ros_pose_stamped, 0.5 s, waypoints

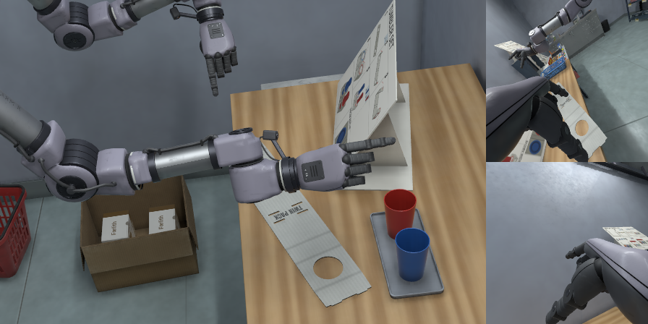R 743 -259 344, 90 32 -30, 44 -61 66, 72, tips 15 -12 123, 26 105 125, 5 44 74, -11 40 66, -27 38 60. L 467 222 217, 0 -14 -99, -12 98 -14, 72, tips 15 12 123, 26 -105 125, 5 -44 74, -11 -40 66, -27 -38 60. Base. Camera 537 -1281 1253, -2 75 -66, 99 -8 -12
right_pose: {position: {x: 0.7430, y: -0.2590, z: 0.3436}, orientation: {x: 0.686, y: 0.425, z: 0.577, w: 0.127}}
right_gripper: {position: 0.0717}
right_thumb: {thumb_x: 0.0150, thumb_y: -0.0122, thumb_z: 0.1230}
right_index: {index_x: 0.0259, index_y: 0.1051, index_z: 0.1245}
right_middle: {middle_x: 0.0050, middle_y: 0.0439, middle_z: 0.0740}
right_ring: {ring_x: -0.0113, ring_y: 0.0402, ring_z: 0.0661}
right_little: {little_x: -0.0271, little_y: 0.0377, little_z: 0.0599}
left_pose: {position: {x: 0.4672, y: 0.2220, z: 0.2169}, orientation: {x: 0.060, y: -0.996, z: 0.071, w: 0.006}}
left_gripper: {position: 0.0717}
left_thumb: {thumb_x: 0.0150, thumb_y: 0.0122, thumb_z: 0.1230}
left_index: {index_x: 0.0259, index_y: -0.1051, index_z: 0.1245}
left_middle: {middle_x: 0.0050, middle_y: -0.0438, middle_z: 0.0740}
left_ring: {ring_x: -0.0113, ring_y: -0.0401, ring_z: 0.0664}
left_little: {little_x: -0.0271, little_y: -0.0377, little_z: 0.0599}
base: {forward: 0.0000, left: 0.0000, turn_left: 0.000}

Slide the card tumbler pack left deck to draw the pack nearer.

right_pose: {position: {x: 0.7454, y: -0.1893, z: 0.2537}, orientation: {x: 0.661, y: 0.688, z: 0.293, w: 0.060}}
right_gripper: {position: 0.0714}
right_thumb: {thumb_x: 0.0150, thumb_y: -0.0120, thumb_z: 0.1231}
right_index: {index_x: 0.0259, index_y: 0.1044, index_z: 0.1244}
right_middle: {middle_x: 0.0050, middle_y: 0.0439, middle_z: 0.0739}
right_ring: {ring_x: -0.0111, ring_y: 0.0403, ring_z: 0.0664}
right_little: {little_x: -0.0268, little_y: 0.0377, little_z: 0.0600}
left_pose: {position: {x: 0.4670, y: 0.2224, z: 0.2171}, orientation: {x: 0.060, y: -0.996, z: 0.071, w: 0.006}}
left_gripper: {position: 0.0714}
left_thumb: {thumb_x: 0.0150, thumb_y: 0.0119, thumb_z: 0.1231}
left_index: {index_x: 0.0259, index_y: -0.1044, index_z: 0.1244}
left_middle: {middle_x: 0.0050, middle_y: -0.0437, middle_z: 0.0739}
left_ring: {ring_x: -0.0111, ring_y: -0.0402, ring_z: 0.0660}
left_little: {little_x: -0.0268, little_y: -0.0377, little_z: 0.0600}
base: {forward: 0.0001, left: 0.0000, turn_left: 0.000}
